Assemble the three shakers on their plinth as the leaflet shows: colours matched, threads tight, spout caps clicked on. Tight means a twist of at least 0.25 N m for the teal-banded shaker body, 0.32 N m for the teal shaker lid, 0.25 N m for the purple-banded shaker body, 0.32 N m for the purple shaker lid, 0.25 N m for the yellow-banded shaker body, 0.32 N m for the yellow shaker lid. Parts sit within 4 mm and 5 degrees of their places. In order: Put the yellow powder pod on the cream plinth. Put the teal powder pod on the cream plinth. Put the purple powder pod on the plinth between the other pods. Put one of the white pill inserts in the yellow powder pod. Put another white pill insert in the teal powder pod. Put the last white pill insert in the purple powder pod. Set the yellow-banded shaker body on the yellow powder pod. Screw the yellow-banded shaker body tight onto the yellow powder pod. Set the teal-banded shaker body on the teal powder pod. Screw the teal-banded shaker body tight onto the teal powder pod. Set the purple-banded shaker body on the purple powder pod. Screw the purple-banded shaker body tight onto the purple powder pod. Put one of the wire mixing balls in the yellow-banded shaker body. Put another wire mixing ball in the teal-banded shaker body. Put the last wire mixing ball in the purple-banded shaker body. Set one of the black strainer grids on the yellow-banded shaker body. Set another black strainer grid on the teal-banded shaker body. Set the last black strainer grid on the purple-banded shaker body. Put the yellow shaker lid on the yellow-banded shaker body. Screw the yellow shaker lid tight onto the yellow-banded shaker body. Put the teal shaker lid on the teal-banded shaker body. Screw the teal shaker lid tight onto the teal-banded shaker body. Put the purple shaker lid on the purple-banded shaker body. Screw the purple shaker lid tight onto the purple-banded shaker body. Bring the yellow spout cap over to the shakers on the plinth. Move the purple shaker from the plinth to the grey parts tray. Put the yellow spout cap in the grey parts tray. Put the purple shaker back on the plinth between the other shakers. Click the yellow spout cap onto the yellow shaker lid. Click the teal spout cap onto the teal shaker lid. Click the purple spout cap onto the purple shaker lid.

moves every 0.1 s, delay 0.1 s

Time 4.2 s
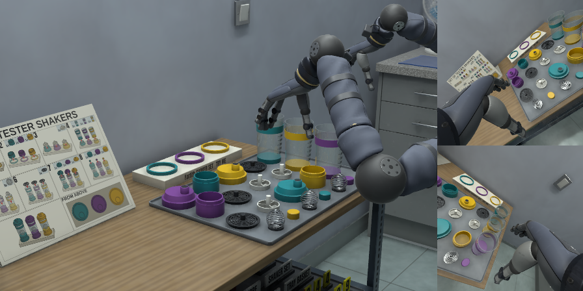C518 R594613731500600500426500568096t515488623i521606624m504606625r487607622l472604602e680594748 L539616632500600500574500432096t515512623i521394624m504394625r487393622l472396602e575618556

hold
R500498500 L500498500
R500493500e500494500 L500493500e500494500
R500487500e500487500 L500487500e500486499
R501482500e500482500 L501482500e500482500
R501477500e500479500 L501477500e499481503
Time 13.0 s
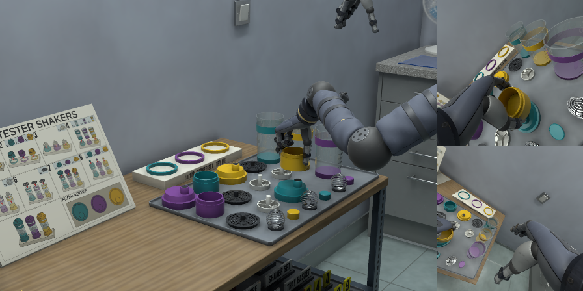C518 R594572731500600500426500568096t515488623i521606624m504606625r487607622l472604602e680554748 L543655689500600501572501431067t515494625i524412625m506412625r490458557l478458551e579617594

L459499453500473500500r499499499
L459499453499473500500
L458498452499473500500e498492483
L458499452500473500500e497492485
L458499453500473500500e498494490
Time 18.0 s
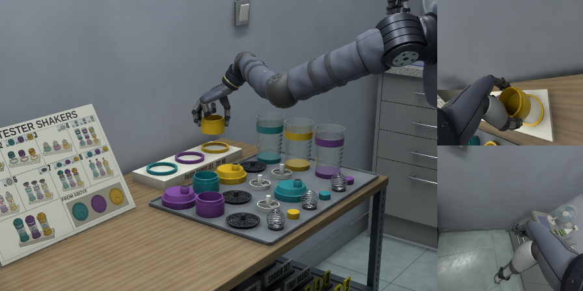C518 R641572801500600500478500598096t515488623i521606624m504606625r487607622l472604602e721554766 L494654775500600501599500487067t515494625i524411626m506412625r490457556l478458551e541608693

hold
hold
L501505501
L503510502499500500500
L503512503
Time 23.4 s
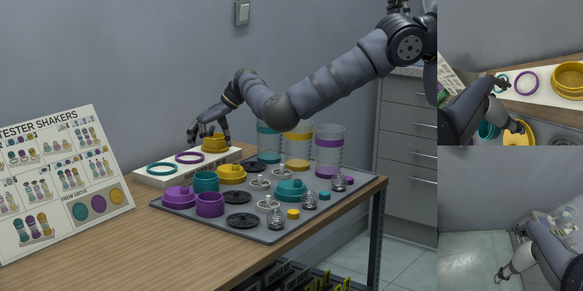C518 R641572801500600500478500598096t515488623i521606624m504606625r487607622l472604602e721553766 L492659740500600501600500496092t515507624i524400626m506400625r490459566l479461559e539618661

Le521527510
Le518521510
hold
hold
hold
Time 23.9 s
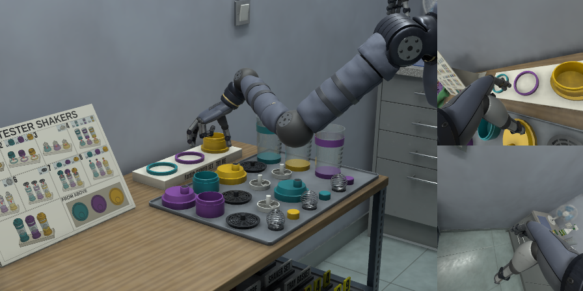C518 R641572801500600500478500598096t515488623i521606624m504606625r487607622l472604602e721554766 L493660740500600500600500496092t515507624i524400626m506400625r490459566l479461559e546626664

L499500489
L498500476499499500500
L497500459499497500500
L496501446500496500500
L495503440500496500500
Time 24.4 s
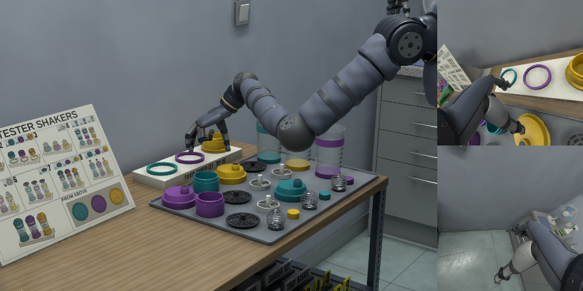C518 R641572801500600500478500598096t515488623i521606624m504606625r487607622l472604602e721554766 L491660724500600500600500499092t515507624i524400626m506400625r490459566l479461559e547626649

L495504443500496500500
L496504457500497500500
L498503473499498500500
L499502488499499500500
hold
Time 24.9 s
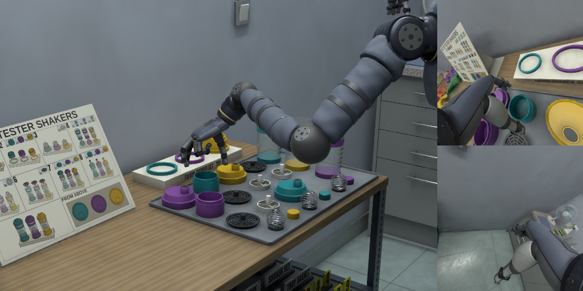C518 R641572801500600500478500598096t515488623i521606624m504606625r487607622l472604602e721554766 L489662704499600500600501504092t515507624i524400626m506400625r490459566l479461559e553626634

hold
L500500500
L500501499
L500508500
L500517501
L500523501
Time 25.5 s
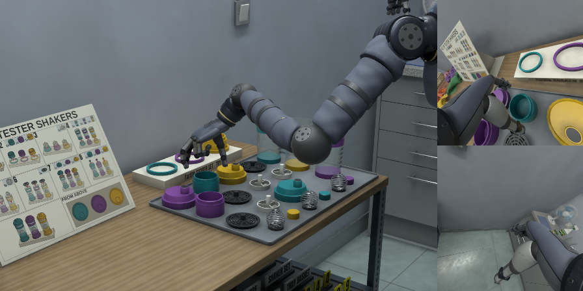C518 R641572801500600500478500598096t515488623i521606624m504606625r487607622l472604602e721554766 L489664704500600500600500504092t515507624i524400626m506400625r490459566l479461559e553627634

L500525500
L500520500
L500513500t500496500i500503500m500504500
L500508499t500488500i500511500m500512500
L501506500t500488500i500511500m500512500
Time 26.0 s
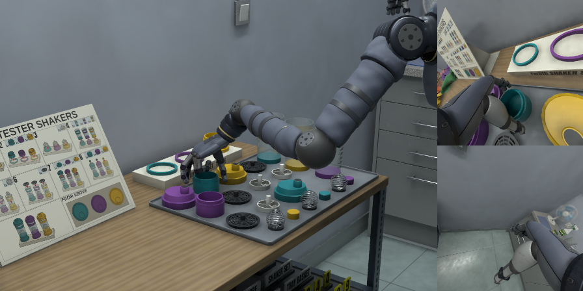C518 R641572801500600500478500598096t515488623i521606624m504606625r487607622l472604602e721554766 L489675704500600500600500504087t515504625i524402626m506402625r490459566l479461559e556630635

L501504500t500489500i500510500m500512500
L500501500t500502500i500498500m500505500
Lt500494500i500501500m500502500
Lt501481500i499507500m500506499r500500498l500500498
Lt501469497i499513500m500512498r500500497l501500497
Lt501469497i499513500m500514498
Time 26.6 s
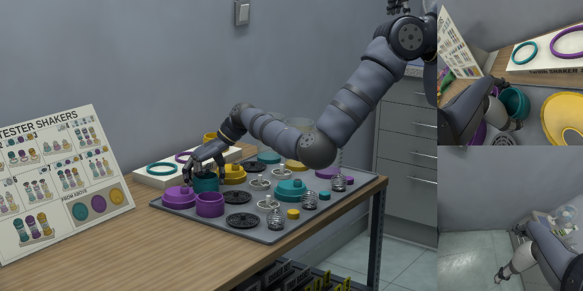C518 R641572801500600500478500598096t515488623i521606624m504606625r487607622l472604602e721554766 L489676704500600500600500504069t516495625i524411626m506412625r490459565l478461558e556630635

L500499500t501470496i499515499m500516497r500500497l501499497
L500495500501500499500r500500497
L498488501l500500498
L490481507500499500500t501470496i499514500m500515498r500499497l500500498e487492507
L481475514500497500500
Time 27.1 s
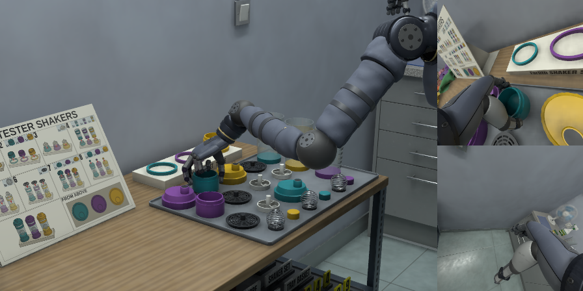C518 R641572801500600500478500598096t515488623i521606624m504606625r487607622l472604602e721554766 L489673704501600500600499504067t515494625i524411625m506412625r490460560l479460554e554628636

L473474520500495500500r500499497l500499498
L468476524500495500500
L464481527500495500500
L462488528500494500500r500499499l500499499
L461493528500494501500
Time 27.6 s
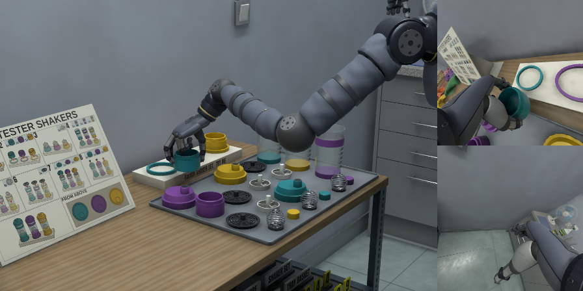C518 R641572801500600500478500598096t515488623i521606624m504606625r487607622l472604602e721554766 L472661717501600500599499513067t515494625i524411626m506412625r490459557l478459552e542621656

L463496527500494501500
L472498522500495501500
L483499514
L492499507500499501500
hold
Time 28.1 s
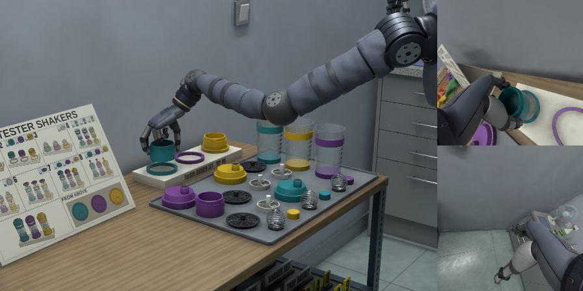C518 R641572801500600500478500598096t515488623i521606624m504606625r487607622l472604602e721554766 L457659728501600500598499521067t515494625i524411626m506412625r490458557l478458551e538613676

hold
hold
L501509500
L501517501500500501500
L501519501
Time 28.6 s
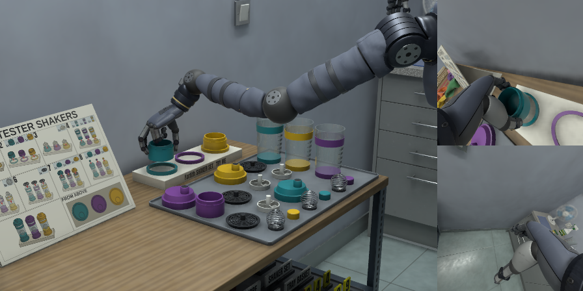C518 R641572801500600500478500598096t515488623i521606624m504606625r487607622l472604602e721554766 L457662728500600500598500522067t515494625i524411626m506412625r490458557l478458551e539615676

L501515500
L501512500
L500509500
L500506500
L500504500
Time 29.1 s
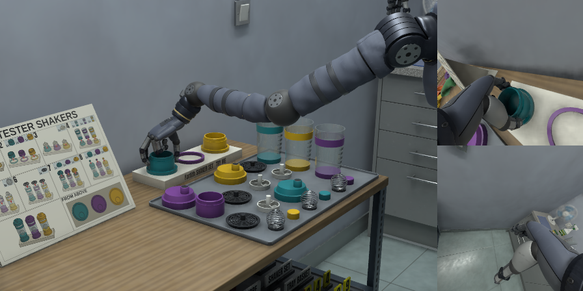C518 R641572801500600500478500598096t515488623i521606624m504606625r487607622l472604602e721554766 L457669728500600500598500522067t515494625i524411626m506412625r490458557l478458551e540616678

L500502500
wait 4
Lt501485499i499507500m500508499
Lt500501500i500501500m500501500
Lt500501500i500498500m500499500
Lt500502500i500497500m500497500
Lt500503500i500496500m500496500
Lt500508500i500493500m500492500r500501502l500501501
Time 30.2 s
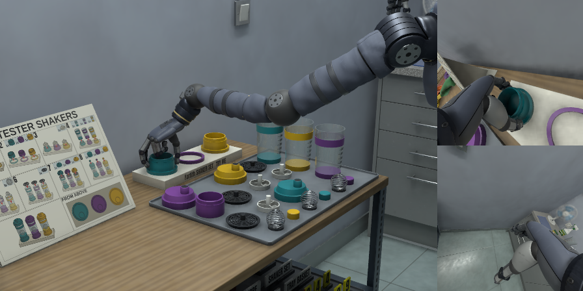C518 R641572801500600500478500598096t515488623i521606624m504606625r487607622l472604602e721554766 L457670728500600500598500522074t515497624i524408626m506409625r490458557l478458551e540616678

Lt500507500i500495500m500494500r500501504l500502504
Lt500504500r500501503l500501503
Lr500501506l501501506
hold
L500496500r500500504l501501504
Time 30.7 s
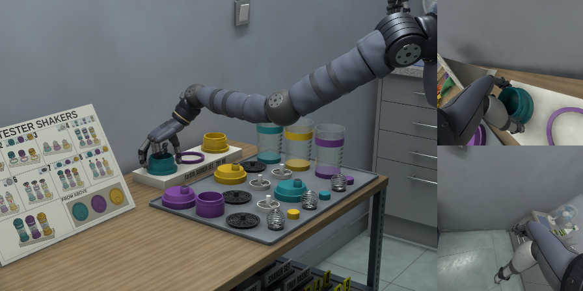C518 R641572801500600500478500598096t515488623i521606624m504606625r487607622l472604602e721554766 L457670728500600500598500522086t515504624i524403625m506403625r490460563l479461558e540616678

L500490500r500500502
L502481496r500500502
L506471489
L513472477t500503500i499497500m500497500
L522485461
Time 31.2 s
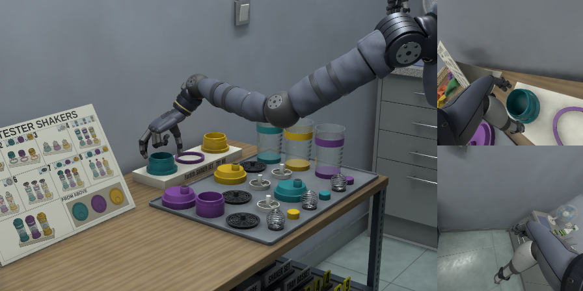C518 R641572801500600500478500598096t515488623i521606624m504606625r487607622l472604602e721554766 L461658721499600500598501522090t515506624i524401625m506401625r490460566l479461559e539617668

L528497451
L529502448e514510438
L529504448
L530504449500500499500
L530504448
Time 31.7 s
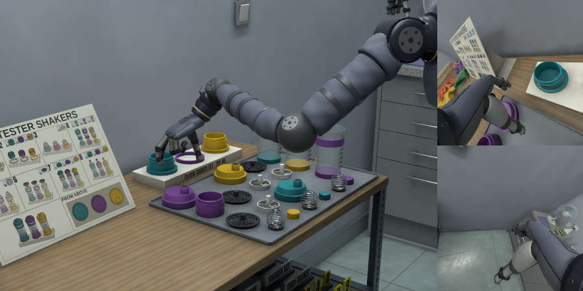C518 R641572801500600500478500598096t515488623i521606624m504606625r487607622l472604602e721554766 L475659696499600501598501522092t515507624i523400625m506400625r490460566l479461559e548623637

L529505448
L529506448e536505456
L528506449e538502457
L524506457e534500466
L517504470
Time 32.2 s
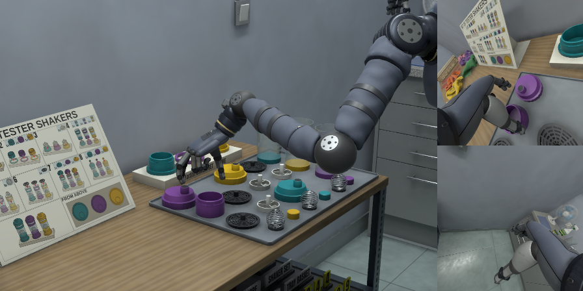C518 R641572800500600500478500598096t515488623i521606624m504606625r487607622l472604602e721554766 L490662670499600501598501522092t515507624i523400625m506400625r490460566l479461559e568626614

L509502483
L503502494
hold
L500500500
hold
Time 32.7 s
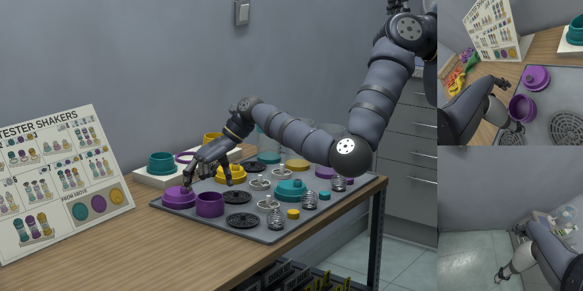C518 R641572801500600500478500598096t515488623i521606624m504606625r487607622l472604602e721554766 L492663665500600500598500522092t515507624i523400625m506400625r490460566l479461559e572626611

L501503500
L501510500
L501518499
L501523499
L501522500
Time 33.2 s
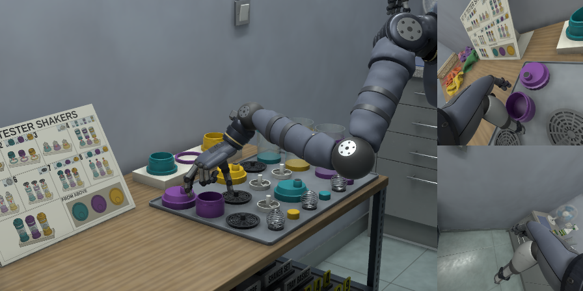C518 R641572801500600500478500598096t515488623i521606624m504606625r487607622l472604602e721554766 L493671665500600500598500522092t515507624i523400625m506400625r490460566l479461559e574628612

L501516500
L500511500t500491500i500508500m500508500
L500508500t500488500i500512500m500512500
L500505500t500489500i500511500m500512500
Lt500490500i500509500m500506500
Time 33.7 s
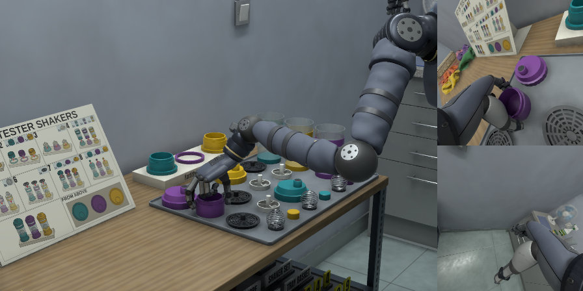C518 R641572801500600500478500598096t515488623i521606624m504606625r487607622l472604602e721553766 L493676665500600500598500522071t515497625i523411626m506410625r490460566l479461559e575629613

Li500502500m500503500r500500499
Lt501482500i500506500m500508499r500500497l500500498
Lt502471498i499512500m500513498l501500497
Li499513500m500514498r500500497
Lt501471496i499516499m500516497r500500497l501499497
L500496500
